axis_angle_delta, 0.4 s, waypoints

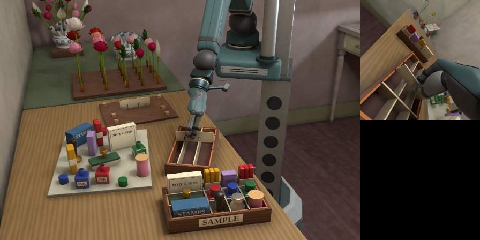R 129 623 64, 20 17 -97, -13 98 14, 0, tips 16 41 123, 21 52 125, 5 52 125. Base. Camera -133 1672 637, 25 -86 -44, -96 -26 -2

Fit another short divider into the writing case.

position: 0.0 0.0 -0.6; rotation: -0.18 0.83 0.52 0.1; thumb: 0.5 3.8 -2.4; index: -0.3 -2.5 -1.5; middle: 0.1 -1.4 -0.8
base: 0.0 0.0 0.0
